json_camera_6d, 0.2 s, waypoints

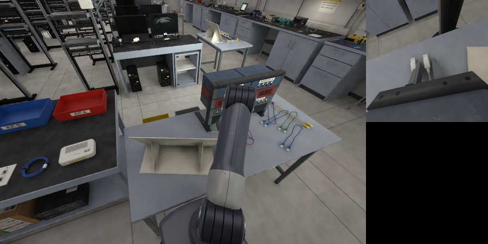R 274 238 800, 21 98 3, -96 21 -21, 26. Base. Head -20 45. Camera 753, 0 -71 -71
{"arm": {"position": [0.274, 0.238, 0.800], "rotation": [0.212, -0.012, -0.977, -0.955, 0.209, -0.210], "gripper": 0.026}, "base": [0.000, 0.000, 0.000], "head": [-0.351, 0.785]}

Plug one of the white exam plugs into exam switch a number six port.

{"arm": {"position": [0.274, 0.238, 0.801], "rotation": [0.212, -0.013, -0.977, -0.955, 0.209, -0.210], "gripper": 0.000}, "base": [0.000, 0.000, 0.000], "head": [-0.350, 0.785]}
